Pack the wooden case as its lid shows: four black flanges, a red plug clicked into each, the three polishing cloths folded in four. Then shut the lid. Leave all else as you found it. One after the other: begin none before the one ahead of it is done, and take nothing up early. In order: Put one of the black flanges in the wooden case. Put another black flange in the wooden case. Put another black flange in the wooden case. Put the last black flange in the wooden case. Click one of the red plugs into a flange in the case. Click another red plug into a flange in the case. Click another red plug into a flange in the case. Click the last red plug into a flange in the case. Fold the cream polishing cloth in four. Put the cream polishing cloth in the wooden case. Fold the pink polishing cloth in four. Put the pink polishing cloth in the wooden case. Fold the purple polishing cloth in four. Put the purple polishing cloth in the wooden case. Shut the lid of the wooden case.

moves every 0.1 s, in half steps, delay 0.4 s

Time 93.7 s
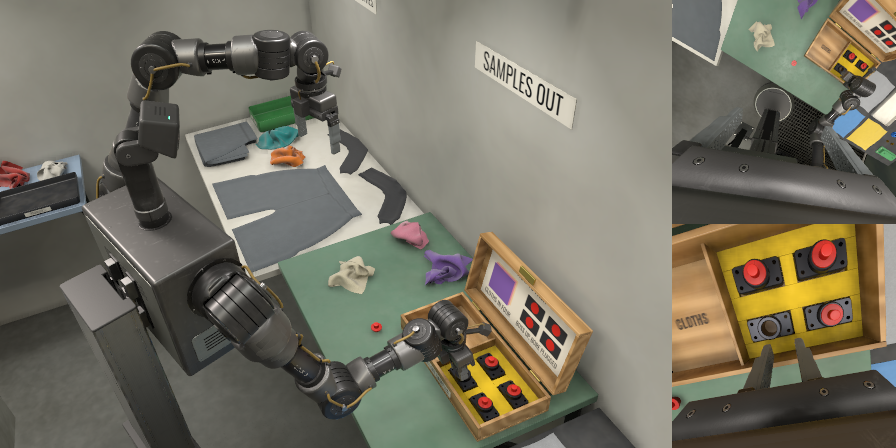C538 R546824503517598506537500407031e469789465 L474677553500600500564500423110e398618551

R437500577
R437500577
R437500577
R435500576
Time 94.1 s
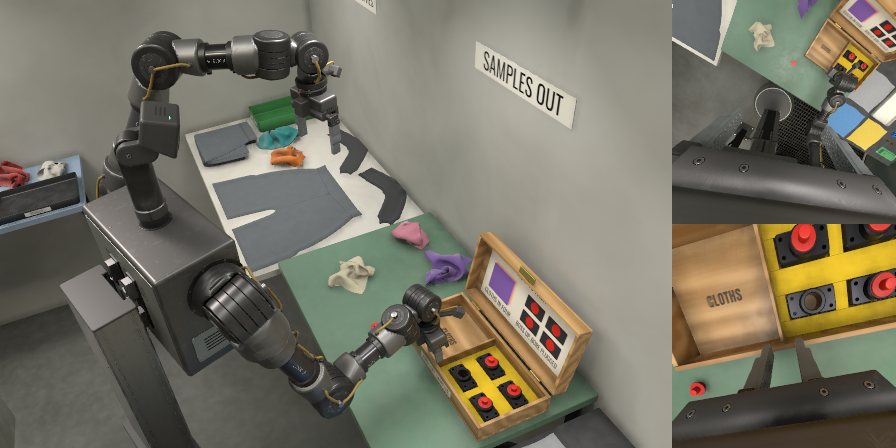C538 R533825519517598506536499407031e466789467 L474677553500600500564500423110e398618551

R435500576
R435500576
R437500577500502500500
R442506569
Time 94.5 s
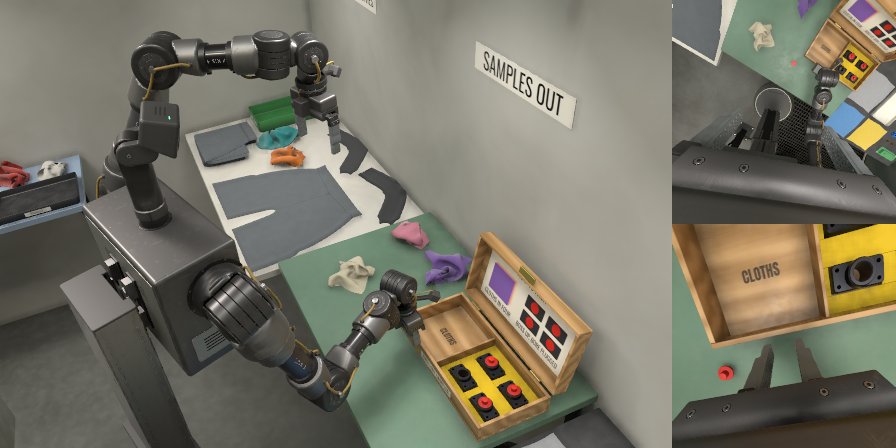C538 R520825535517598506536499407031e465789472 L474677553500600500564500423110e398618551

R451512561
R465526541
R477538527
R488546514
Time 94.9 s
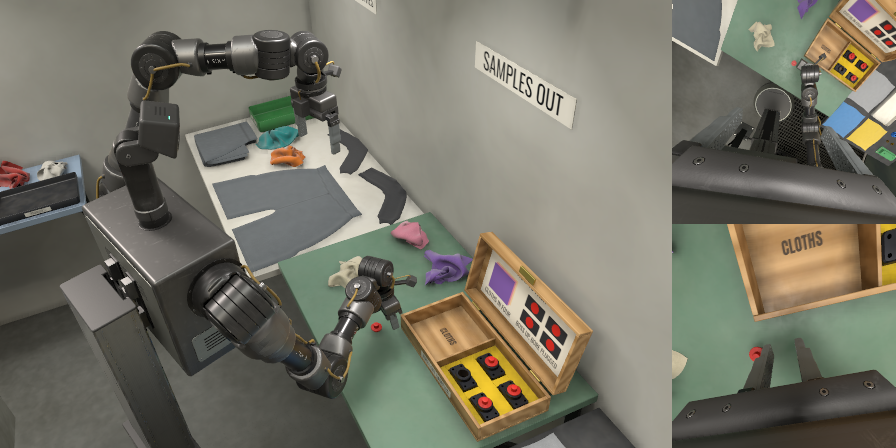C538 R507825550517598506536499407031e464786480 L474677553500600500564500423110e398618551

R492548509
R495544505
R495536503
R498524502
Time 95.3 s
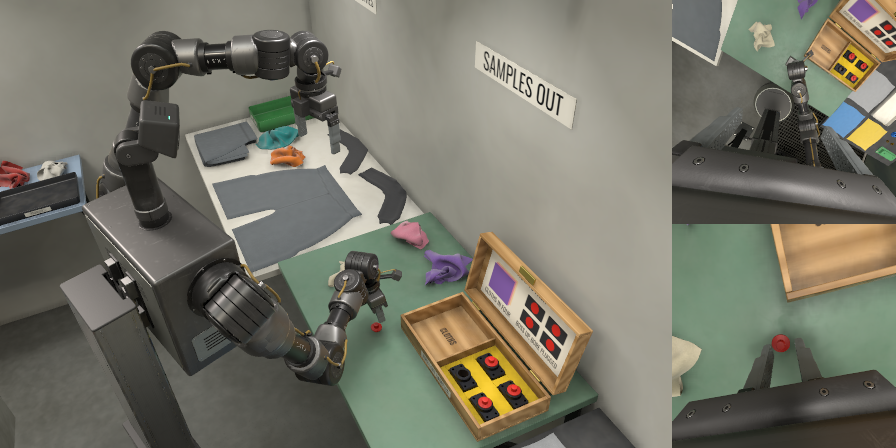C538 R500831558517598505536499407031e462785484 L474677553500600500564500423110e398618551

R498514502
R500506500
hold
hold
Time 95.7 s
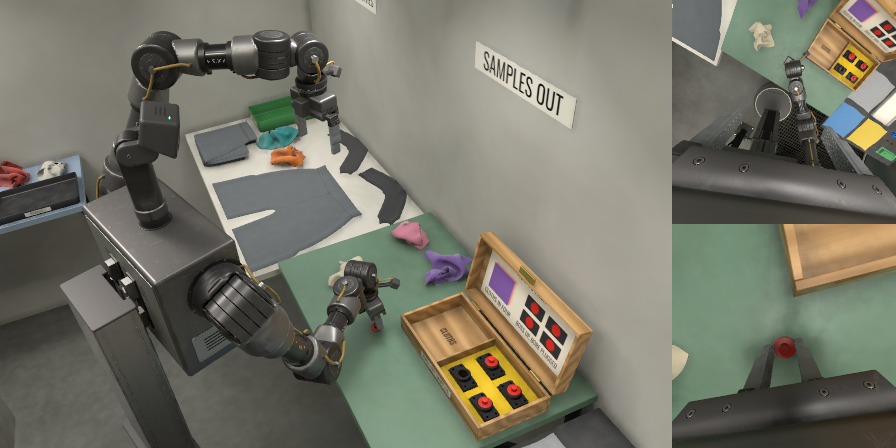C538 R499840560517598506536499407031e461786484 L474677553500600500564500423110e398618551

hold
hold
R502502498
hold
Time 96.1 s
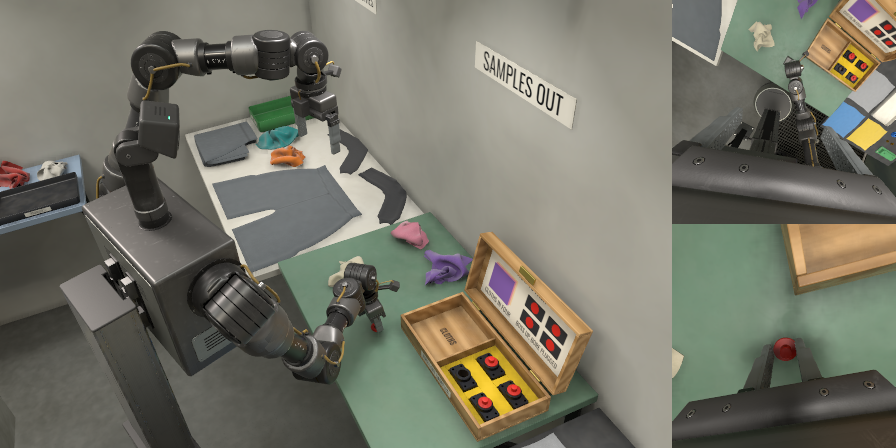C538 R499841560517598506536499407031e461786484 L474677553500600500564500423110e398618551

hold
hold
R500502500500500500469
hold
hold
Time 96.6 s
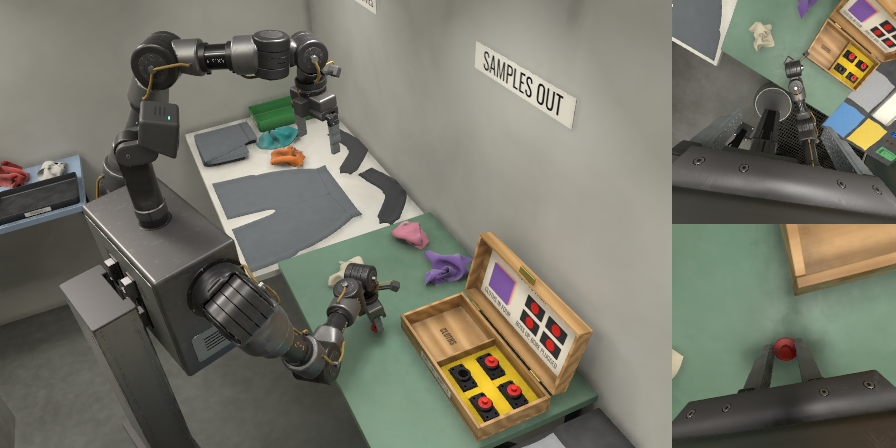C538 R499841560517598506536499407031e461786484 L474677553500600500564500423110e398618551

hold
hold
hold
hold
hold
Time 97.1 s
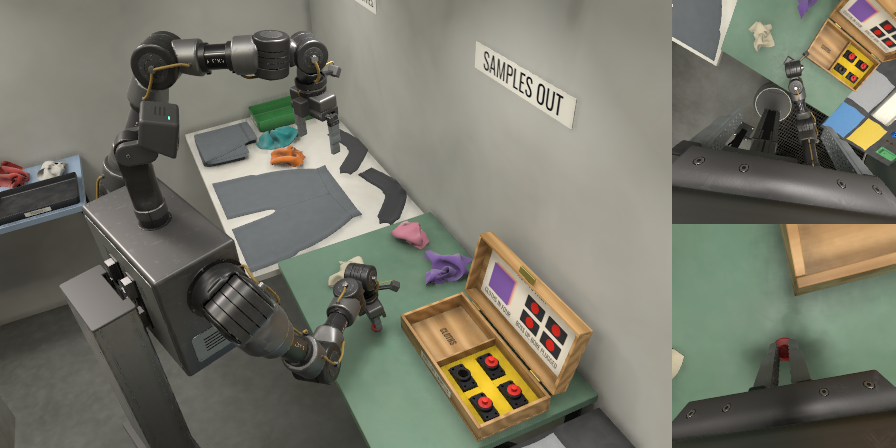C538 R499841560517598506536500407014e461786484 L474677553500600500564500423110e398618551

R500496500
R500488500
R502474500
R502460500
R502444500500498502500
R502436500
R514442490
R528456476500500500500
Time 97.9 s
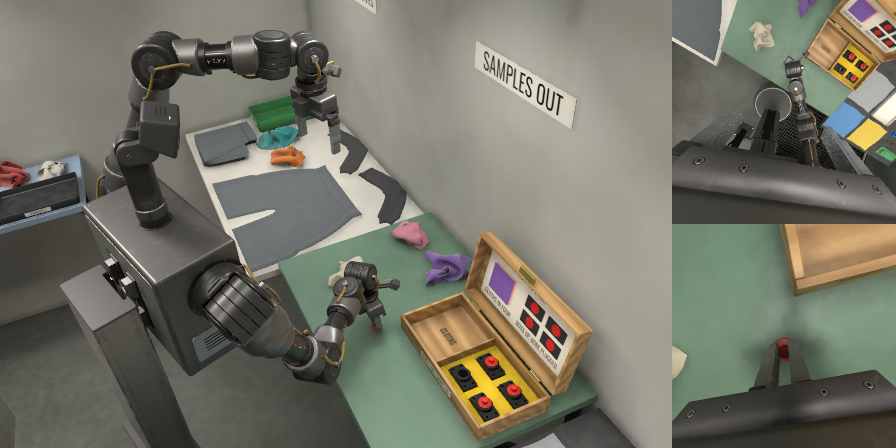C538 R500837559517598506536500407014e461786484 L474677553500600500564500423110e398618551

R548474455
R560490441
R570498431
R572500431
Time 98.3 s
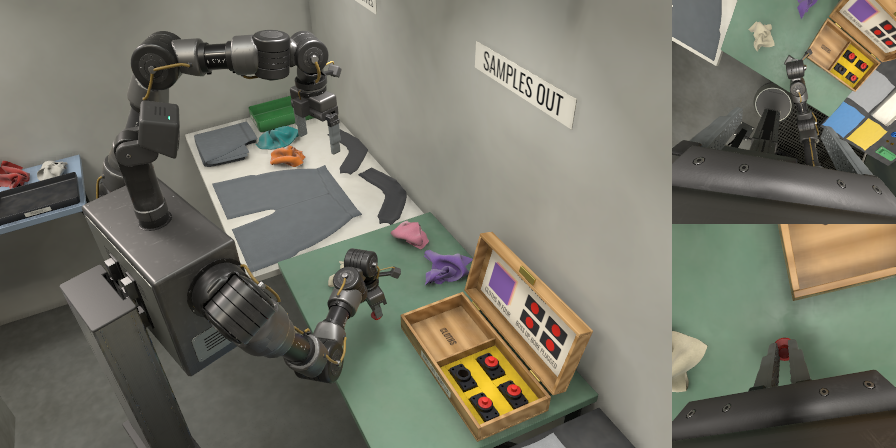C538 R502825558516599506537500407014e463785484 L474677553500600500564500423110e398618551

R572500431
R570500431
R570500431
R572500431
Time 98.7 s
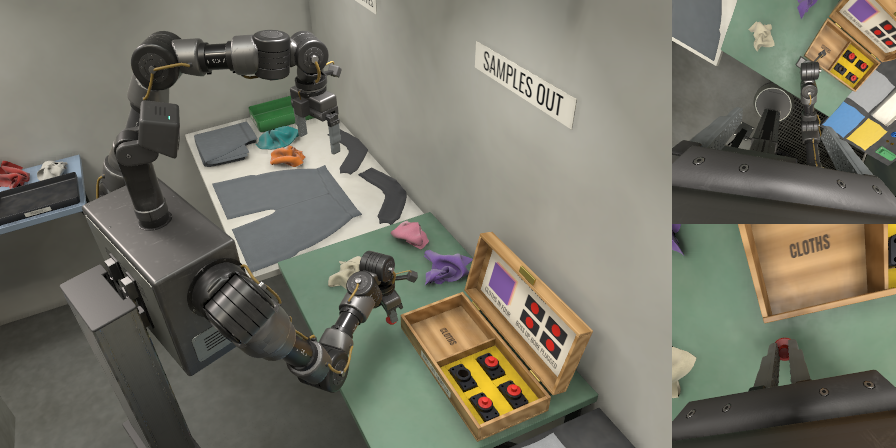C538 R514823546516599507537501407014e466787478 L474677553500600500564500423110e398618551

R572500431
R570498433
R572498431
R570500433
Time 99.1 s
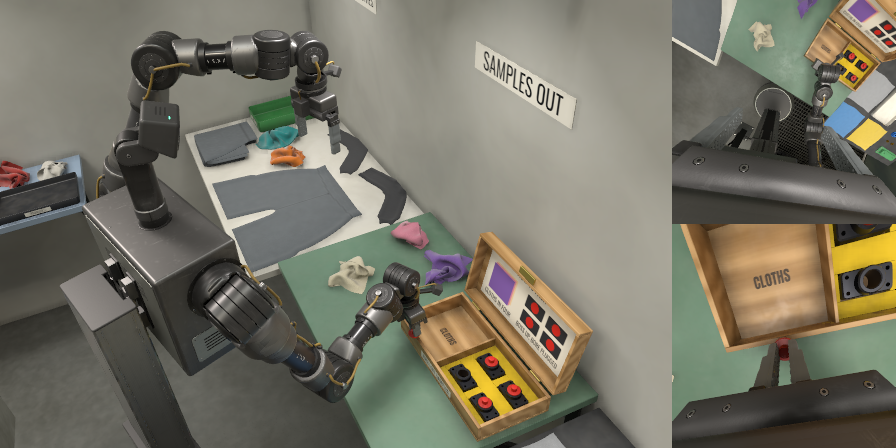C538 R529823532516599507537500407014e469787473 L474677553500600500564500423110e398618551

R563506439
R551514450
R536518464
R522520477
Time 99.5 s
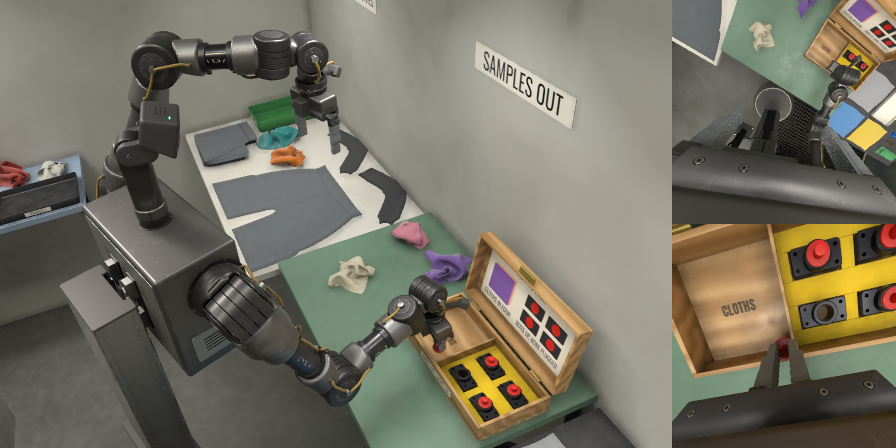C538 R544823517516599507537500407014e474786471 L474677553500600500564500423110e398618551

R512516488
R507510493
R503504496
hold
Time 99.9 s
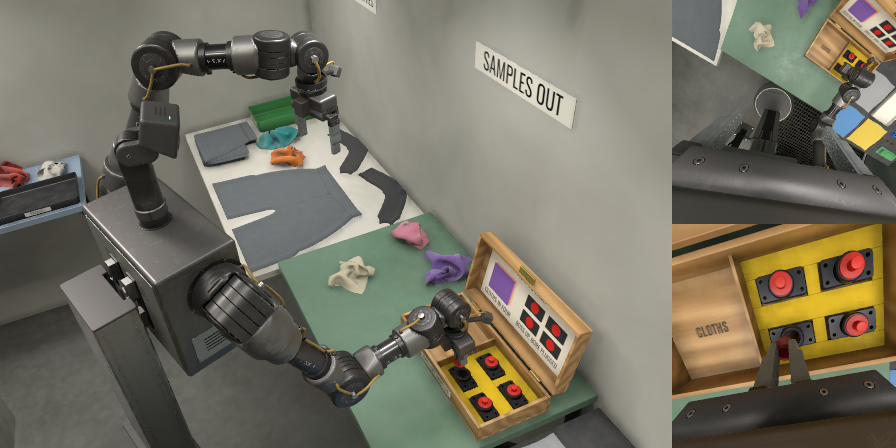C538 R554826508516599506537500407014e477784469 L474677553500600500564500423110e398618551

hold
hold
hold
hold
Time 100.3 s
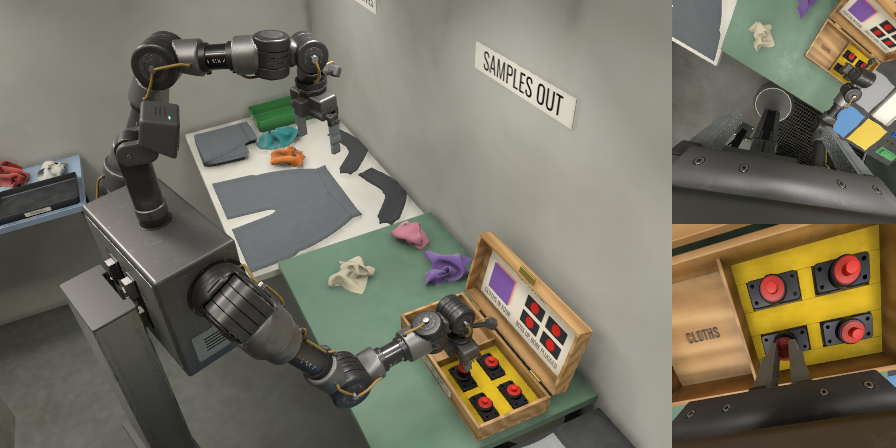C538 R555828507516599506537500407014e477784468 L474677553500600500564500423110e398618551

hold
R498500502
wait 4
R500500500
R500502500
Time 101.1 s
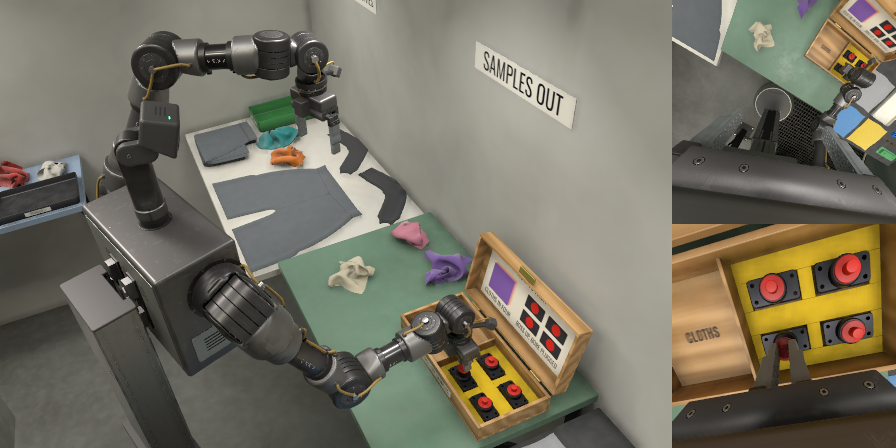C538 R555828507516599506537500407014e477784468 L474677553500600500564500423110e398618551

hold
R500504500
R500506500
R500508498
R500508498
R500510500
R498510500
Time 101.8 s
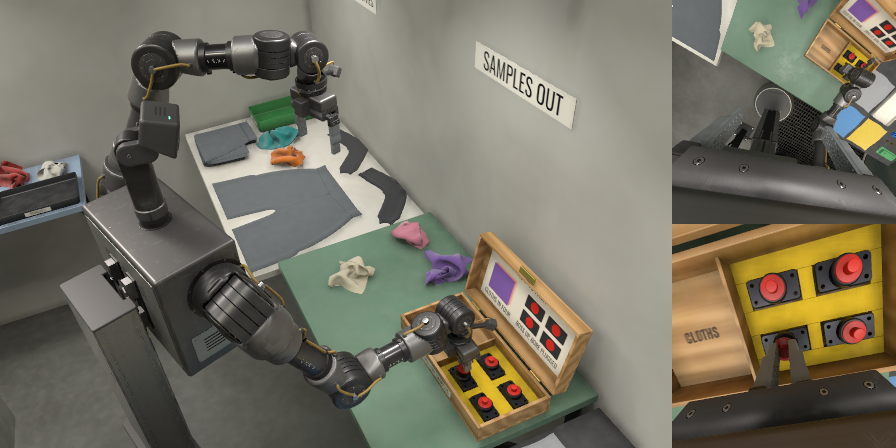C538 R555829507516599506537500407014e477784468 L474677553500600500564500423110e398618551

R498508500
R500508500
R500508502
R500510500
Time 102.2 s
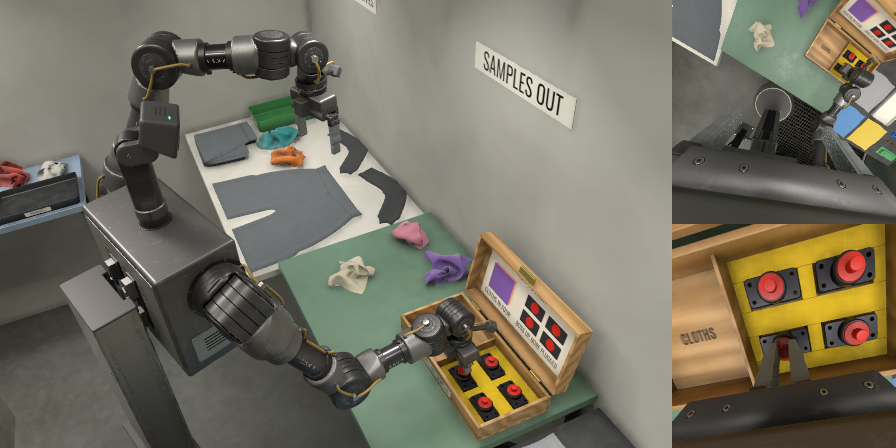C538 R555831507516599506537500407014e477784468 L474677553500600500564500423110e398618551

R500510500
R500508500
R500510500
R500514500
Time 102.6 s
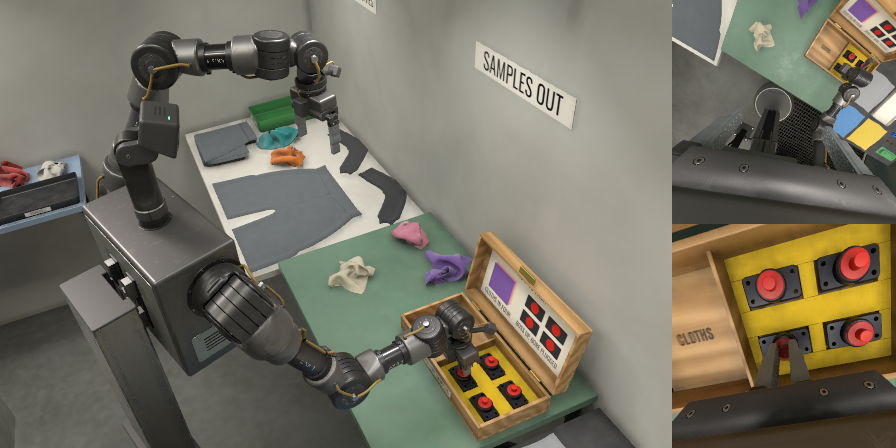C538 R555833507516599506537500407014e477785468 L474677553500600500564500423110e398618551

R500516500
R500520500
R500522500
R500524500
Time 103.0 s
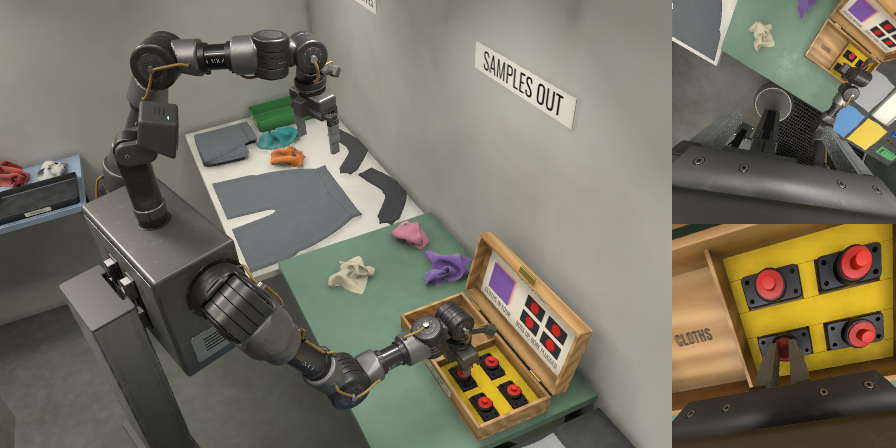C538 R555833507516598507537500407014e477784468 L473677553500600500564500423110e398618551

hold
R500526500
hold
hold
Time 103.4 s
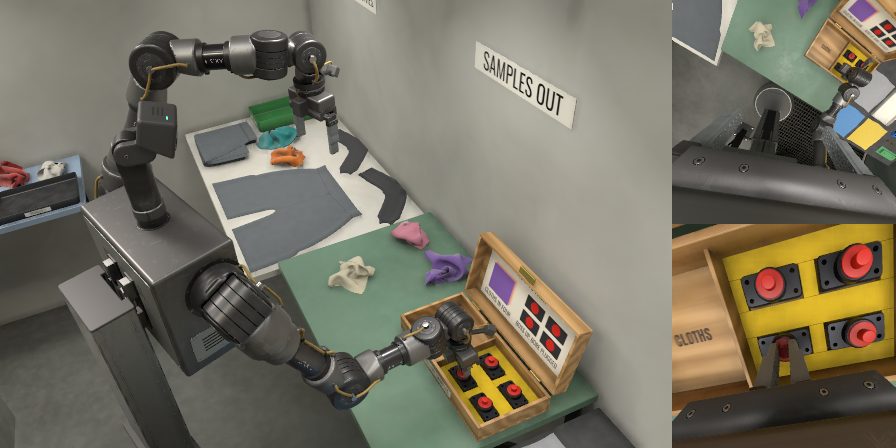C538 R555834507516598507536500407014e477784468 L473677553500600500564500423110e398618551

R502520500
R502514500
R502506500
R500500500
R500496500
R500494500
hold
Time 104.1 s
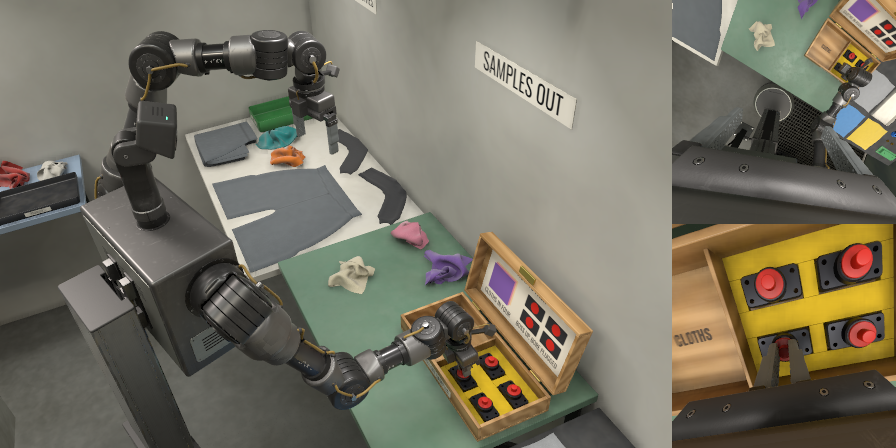C538 R555834507516598507536500407014e477785468 L473677553500600500564500423110e398618551

hold
hold
hold
R500498500500500500517
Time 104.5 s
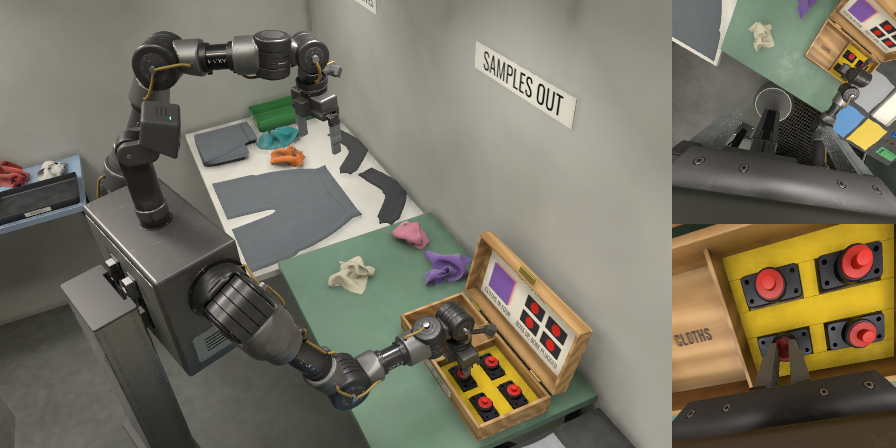C538 R555833507516599506537500407014e477785468 L474677553500600500564500423110e398618551

hold
R500498500
hold
hold
hold
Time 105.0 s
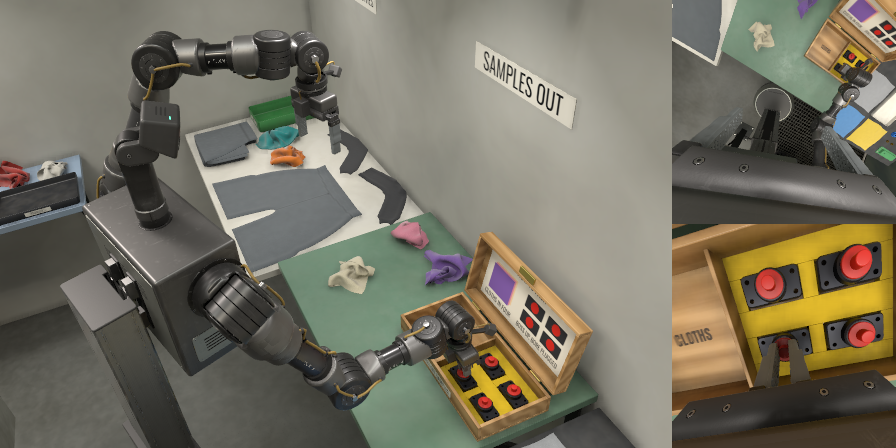C538 R555833507516599506537500407023e477784468 L474677553500600500564500423110e398618551

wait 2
R500496500
R500490500
R500478500
R498468502
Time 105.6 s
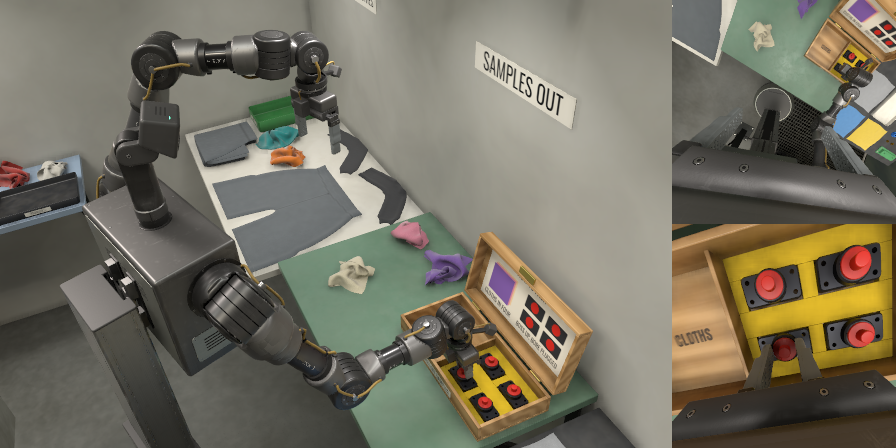C538 R555833507516599506537500407031e477785468 L474677553500600500564500423110e398618551

R495458503
R490454509502498498503
R478460525505488497500
R463474538505476495506
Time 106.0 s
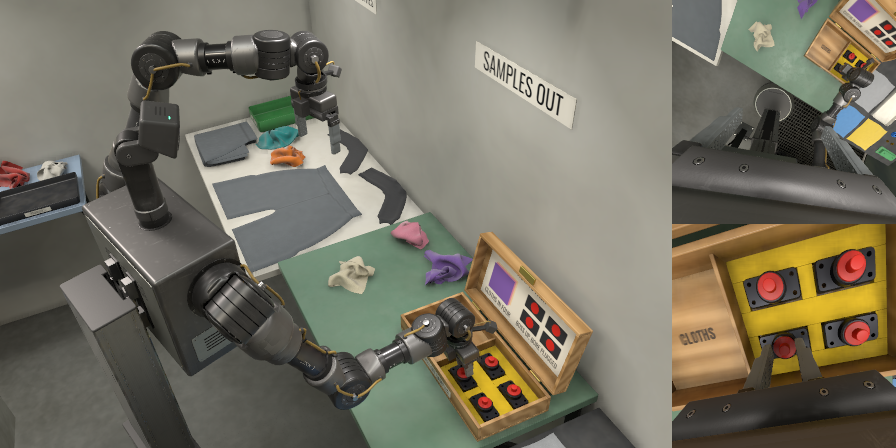C538 R555829507516599506537500407031e477784468 L474677553500600500564500423110e398618551

R453484549505470493500
R451486553508468491503
R448488554510468491500
R448488554508468491503
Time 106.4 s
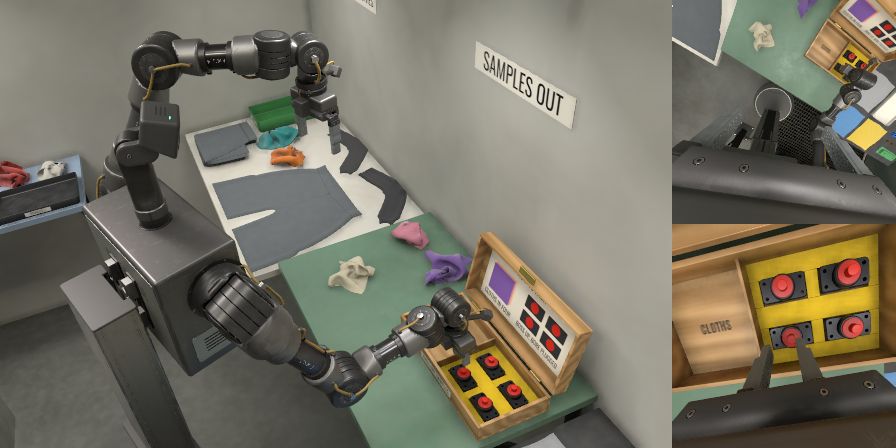C538 R550821511517598510544501410037e474785470 L474677553500600500564500423110e398618551

R449488552508470491500e455506529
R449488552507470493500e456504533
R449488552509468493500
R453488551507470493500
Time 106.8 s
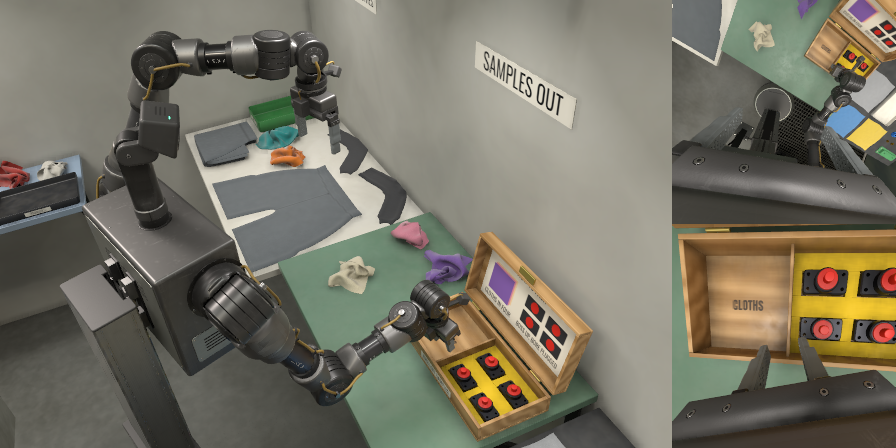C538 R540819522520596520564502423043e464788474 L474677553500600500564500423110e398618551

R470494534505482495500
R488498512502494498503e491504494
Re500504488
R500500498500500500500
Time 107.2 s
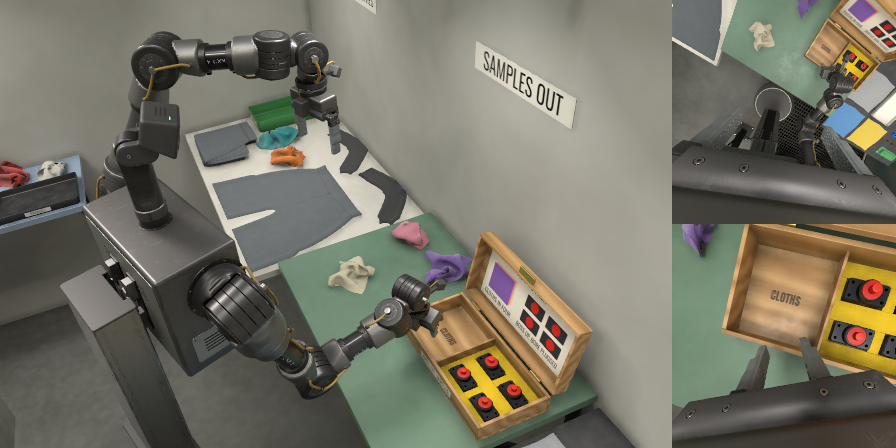C538 R530816533520593529579502439043e455789481 L474677553500600500564500423110e398618551

Re506502489
R492498509500494498500
R473494528505484497500
R466492535505482495500
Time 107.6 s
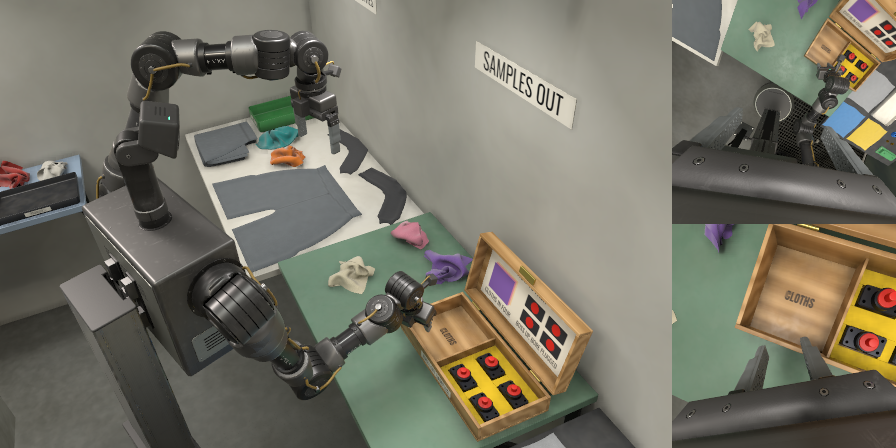C538 R528816534520593531581502441046e454789479 L474677553500600500564500423110e398618551

R478494521503488496500e490502500
Re506502491
hold
R500500502500500500504e509500495
